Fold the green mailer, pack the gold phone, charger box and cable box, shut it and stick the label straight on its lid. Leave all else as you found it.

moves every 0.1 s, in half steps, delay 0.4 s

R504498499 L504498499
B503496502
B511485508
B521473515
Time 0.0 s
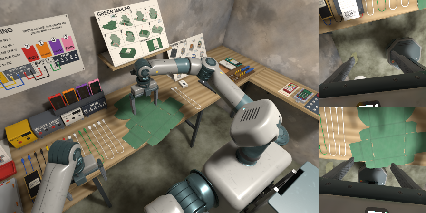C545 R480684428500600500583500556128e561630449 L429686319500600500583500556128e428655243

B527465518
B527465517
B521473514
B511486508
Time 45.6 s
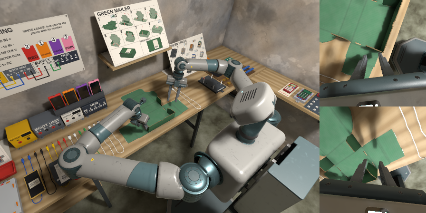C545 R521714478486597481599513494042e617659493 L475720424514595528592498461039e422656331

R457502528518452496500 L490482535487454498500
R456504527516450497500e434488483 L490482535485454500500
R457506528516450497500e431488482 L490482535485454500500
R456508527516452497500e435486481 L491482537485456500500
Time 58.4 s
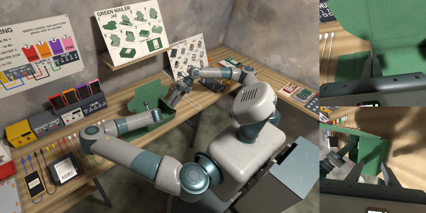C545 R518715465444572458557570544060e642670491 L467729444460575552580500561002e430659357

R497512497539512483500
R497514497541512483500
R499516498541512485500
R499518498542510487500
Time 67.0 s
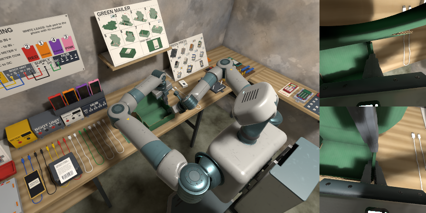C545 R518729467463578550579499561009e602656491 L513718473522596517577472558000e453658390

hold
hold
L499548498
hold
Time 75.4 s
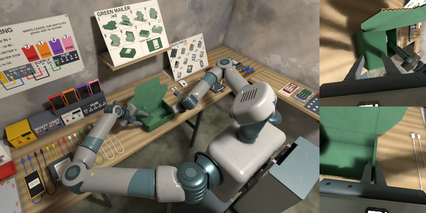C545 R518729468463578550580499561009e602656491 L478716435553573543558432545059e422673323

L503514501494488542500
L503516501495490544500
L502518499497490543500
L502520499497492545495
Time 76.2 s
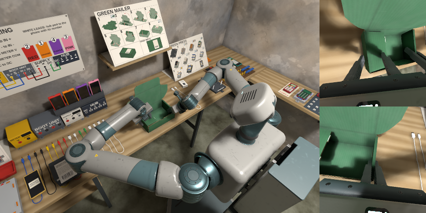C545 R518729467463578549580500561009e602657491 L479721436508591541575467558059e424661338

L493522498496498545500
L491520497497498543494
L486520494506498534500
L481518491520500523489e499522498
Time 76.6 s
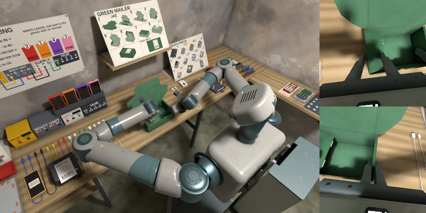C545 R518729467463579549580500561009e602657491 L479725436485590542578485560046e427659349

L481512491521500512500
L484506490514500504487
L487502492
L487504493499498503490
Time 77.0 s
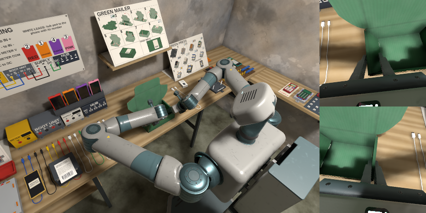C545 R518729467462579549580500561009e602657491 L478727436466585541579501561040e432659360

L490504495495498504490
L492506496495498504492
L492506496495498504493
L495506497497498503494
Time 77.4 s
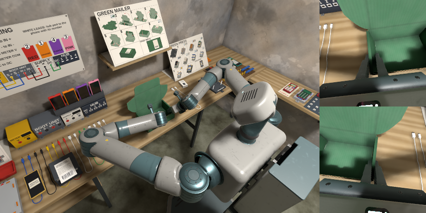C545 R518729467462579549580500560009e602657491 L476728435464578551579498561018e430662356

L497506499498498501495
hold
hold
R502506499499500498514
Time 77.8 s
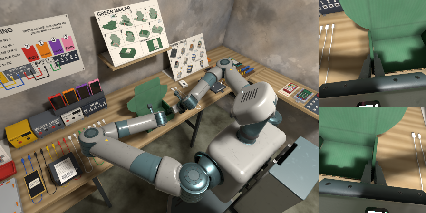C545 R518729467463579549580500560009e602657491 L475728435463578550579499561009e430661356

hold
hold
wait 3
R506488492
R514472483
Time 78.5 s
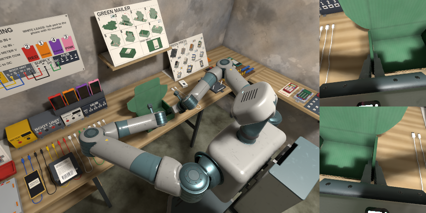C545 R518729467462578549580500560009e602657491 L475728435462578550579500561008e430661356

R511444482
R502414493
R482398497496498499493
R462404493489498497500
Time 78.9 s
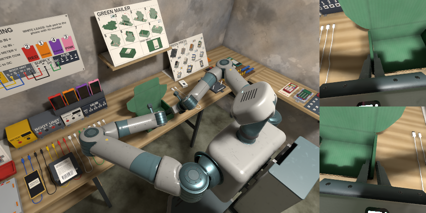C545 R518730467463579549580500560023e602657491 L474728435462578549579500562008e430661357

R438426478479496494492
R420454458470496491500
R405476446463494489495
R400488435458494488500
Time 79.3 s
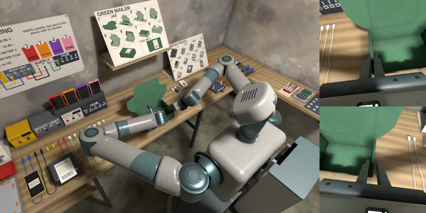C545 R518719466463579549579500561015e603649491 L474728435462578549579500562008e430661357

R397492434457494489500
R397494434457494489500
R396498436457494489500
R395506441457494489500
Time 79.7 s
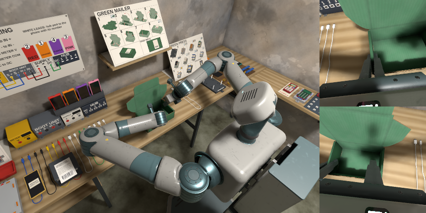C545 R507709461466587536578505562000e596642489 L474728435462578549579500562008e430661357

R394516443457492489500
R396524449457494491500
R414534460466494492500
R446542475478496497500
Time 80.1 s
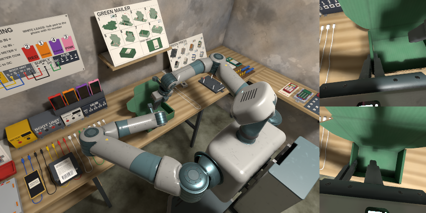C545 R492709452471594516577513562000e582644484 L474728435462578549579500562008e430661357

R475544489
R495538497
R500524500e499510498
R502514499
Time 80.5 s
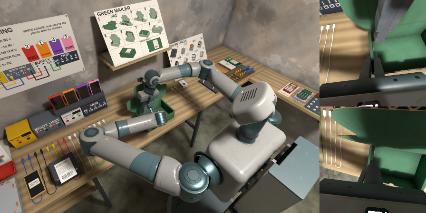C545 R473712442479597489576524560000e568652478 L474728435462578549579500562008e430661357

hold
hold
hold
R502522499 L502506499498502501509
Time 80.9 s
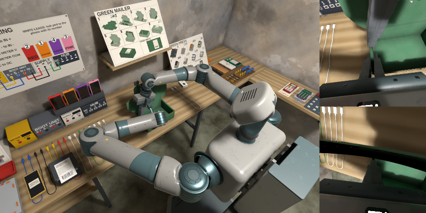C545 R470718441479597484576526560000e565656476 L474728435462578549579500562008e430661357

R502532499
R502542499
R502548499 L502502499499500498509
R502548499
hold
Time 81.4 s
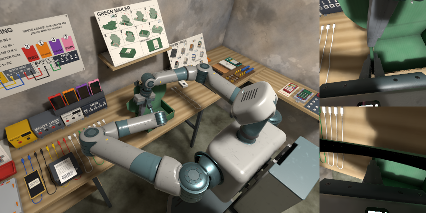C545 R470718441479596484576527560000e565656476 L474728435462578549579500562009e430661357

hold
hold
hold
hold
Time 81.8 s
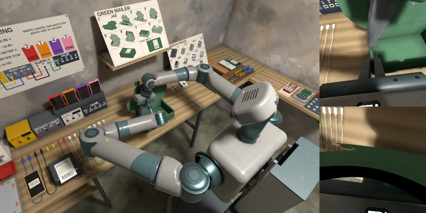C545 R470718441478596483575528560000e566657477 L474729435462578549579500562010e430662356

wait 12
R502522499 L502502499498500501490
R502498499
R502474499
R509454501 L503498497500500500510
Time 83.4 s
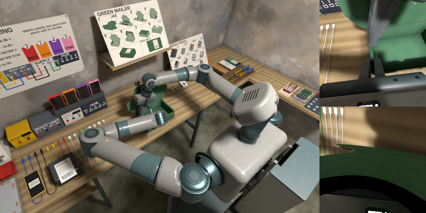C545 R470718441478596483575528559000e566657477 L474729435462578549579500562010e430662356

R540450521506502500500 L512478486500500500504
R581464544510504499500 L523452474500500500507
R612482561512506498500 L523418474
R625490570512506498510 L513402481e494430489
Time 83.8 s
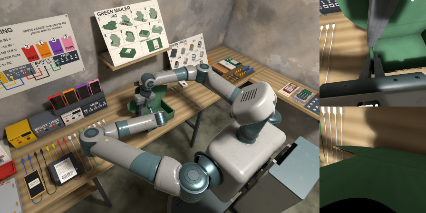C545 R470717441480597484576526560000e565656476 L474729435462578549579500562010e430662357

R627492571511506501509 L482404476495500497500
R627494571510506499506 L452422463492500496500
R625494571512506498500 L421452443492500494500
R625492570512506498505e618486530 L400476429491498492506
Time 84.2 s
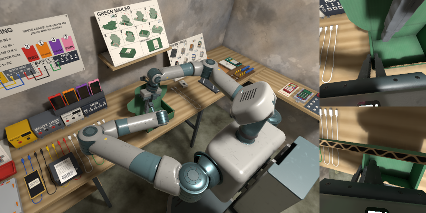C545 R482712448479597489577523559000e574651481 L477721431462578549579500562013e430658357

R625492570512506498500 L387494422491498492500
R625492571512508498505 L384500419491498492504e472506333
R627494571512508498500 L384502419492498494500e485504341
R626494573512506498504 L382502420492498494504
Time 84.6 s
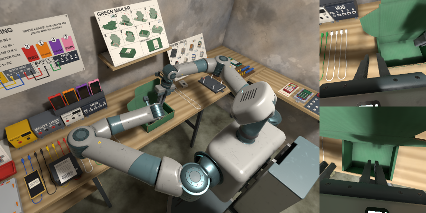C545 R502711460479598496579519558018e594650489 L469709425464581546579500561033e427648347

R616494581512506498500 L382500420492498494500
R603494593512506498505e606500496 L382500420492500494504
R577496610514506498500e584496494 L383500422492498494500
R553498626514508498506 L383502422492498494504
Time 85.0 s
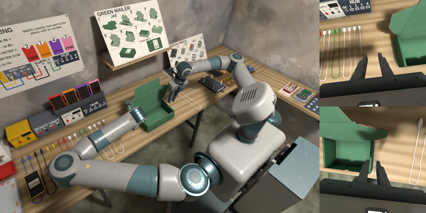C545 R522710471479598504582516556027e615648493 L450709413467585542578500562041e421648320

R533500638514508498500 L382502420492498494500
R526502643512508498504 L380502420492498494504
R526502643513506500500 L380500420492498494500
R528502642515506500505 L382500420492498494504
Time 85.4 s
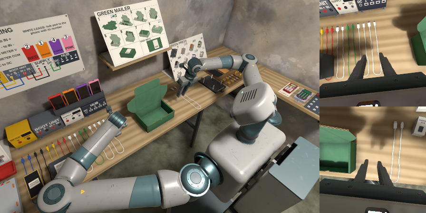C545 R538709487479597511583511554038e634648492 L430709400470588538578500563049e422650296

R530504641515506500500 L384500419492498494500
R528504642515506500505 L384500419492498494504e515500462
R528504642515508500500 L382500420492498496500
R528508640515508500505 L383500422492498496504
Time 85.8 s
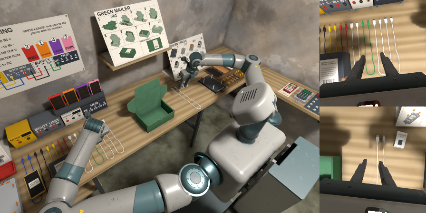C545 R542709510481596518585507551047e640649492 L410710387473590533578500563057e426652281

R525534620515508500500 L382500420492498496500
R519556595515506501506 L383500422492498494504
R512554559513504500500 L383500422492498494500
L383498422492498494504
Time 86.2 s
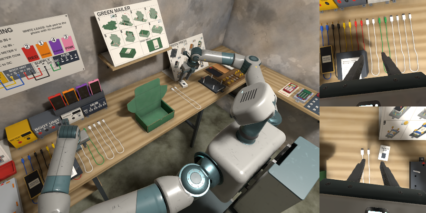C545 R546710533482595526587503549057e641650492 L391710375476593529577499564065e429653273

L385498421492498496500
L384500419492498496504e482490543
L384504419491498497500e480486555
L388514426490498495505
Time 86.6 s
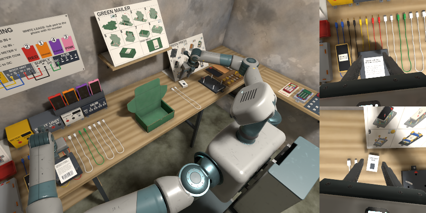C545 R550717548483593532589500546062e640654492 L372710362480595525577499564073e429654272

L412546442490498495500
L442576462491498497504
L470570478
L486542490
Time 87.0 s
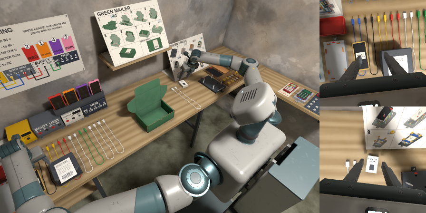C545 R549718548483593534589499546062e639655492 L352711349484596521576499565082e427653277

L497514497498500501500
L502502499498500501500
hold
hold
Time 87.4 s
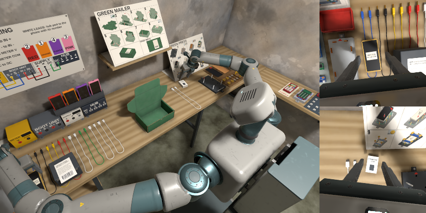C545 R549718549483593534589499546062e639655492 L342721343487598517576499565085e424654286

hold
hold
R502538499500502500500 L503530495
R503572501e492528501 L502560493500498500497
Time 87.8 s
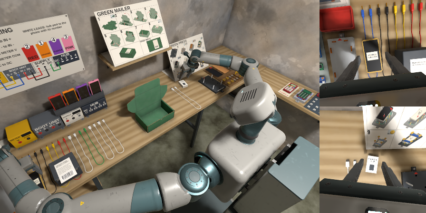C545 R549718549483593534589499546062e640655492 L342723343486598516576500565085e424655287

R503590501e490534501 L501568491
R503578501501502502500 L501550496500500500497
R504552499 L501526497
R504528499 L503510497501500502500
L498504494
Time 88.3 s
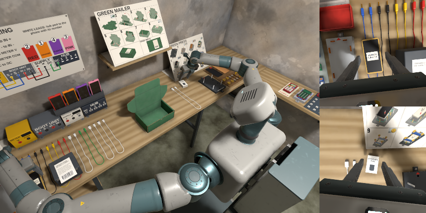C545 R549723548484593534589499545062e639657492 L342727342486598516576500565082e424656287

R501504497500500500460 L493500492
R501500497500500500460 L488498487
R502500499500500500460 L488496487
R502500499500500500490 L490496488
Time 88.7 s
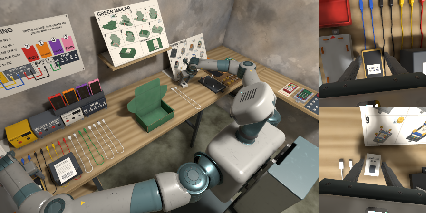C545 R549733549483593534590500544062e639661492 L342734342487598516576500565079e424659287

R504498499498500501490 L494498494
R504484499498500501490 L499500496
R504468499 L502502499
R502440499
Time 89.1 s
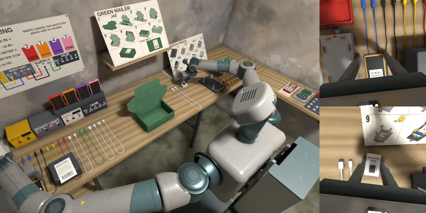C545 R549734549483592534590500544047e639661492 L340734340486598516576500566079e424659288

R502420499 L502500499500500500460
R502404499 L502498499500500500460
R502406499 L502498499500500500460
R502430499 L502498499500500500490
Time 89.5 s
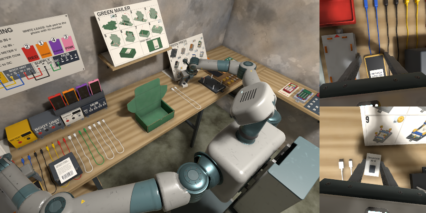C545 R550732549483593533590500544047e639660492 L339734339486598516576500566079e424660289

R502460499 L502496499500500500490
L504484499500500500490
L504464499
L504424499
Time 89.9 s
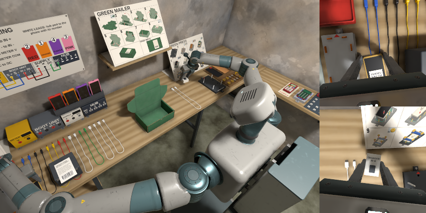C545 R549719549483593534590500544047e640655492 L339735339486598516576500566071e424660289

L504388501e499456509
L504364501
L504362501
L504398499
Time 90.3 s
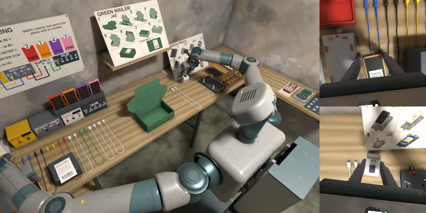C545 R549714549483593533590500544047e639653492 L339733339486598516576500566071e424659289

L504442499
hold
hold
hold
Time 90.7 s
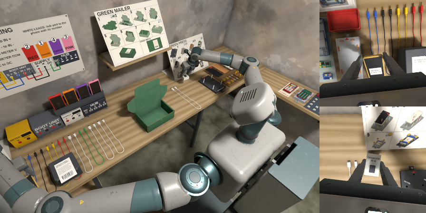C545 R549714549483593533590500544047e639653492 L339714339486598516576500566071e424652288

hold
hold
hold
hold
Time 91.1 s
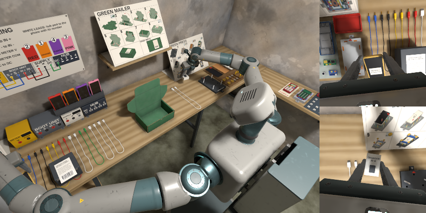C545 R549714549483593533590500544047e639653492 L339708339486598516576500565071e424650289

L504494499
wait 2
L501514508500504500500
L495536516500508500500
L487556525
L483564526498506501500
L486564521
L492560513
L498554507500500500500
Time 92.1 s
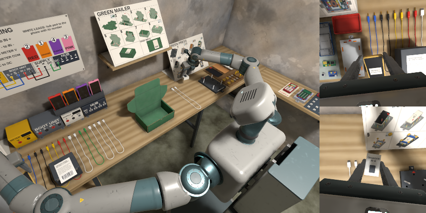C545 R549714549483593533590500544047e639653492 L338710340486598516577500564071e423651290

L503550501
L503548501
L502546499
L503538501
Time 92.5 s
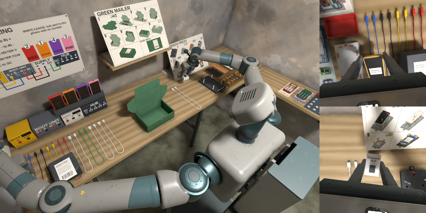C545 R549714549483593533590500544047e639653492 L336721344487598516578500562071e422655297

L504530499e500510506
hold
L504508499501500502510
hold
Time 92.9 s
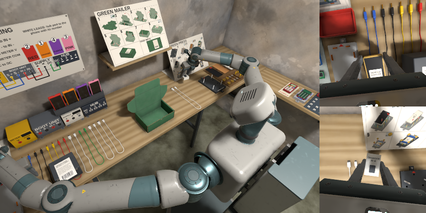C545 R549714549483593533590500544047e639653492 L335729344487598516578500562071e422659298

hold
hold
hold
hold
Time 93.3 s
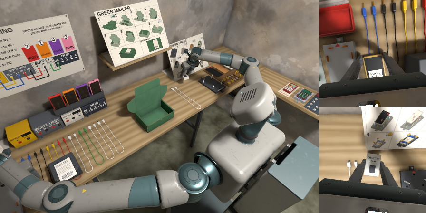C545 R549714549483593533590500544047e639653492 L335734344487598516578500562075e422660298

L514490485494498494500
L528484468486494488500
L544484448477494482500
L555488434474496479500
L553500437479498481500
